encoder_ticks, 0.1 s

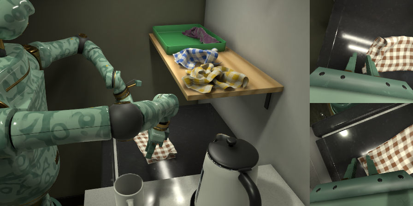R joints 98 6 -113 68 -90 90 -143, 478 -17 47, -29 5 -95, 15 99 0, 28. L joints 95 57 -110 123 72 -77 -80, 471 246 50, 42 0 -91, 0 -100 0, 27. Torso joints 324. Base. Camera 348 -768 679, 18 86 -48, 98 -21 -1
3166,2115,758,2825,1023,3072,421,28,3124,2698,796,3452,2866,1172,1139,27,324,0,0,2048

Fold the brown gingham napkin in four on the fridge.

3210,2140,766,2909,997,3044,495,28,3177,2701,786,3482,2915,1144,1154,27,323,0,0,2048
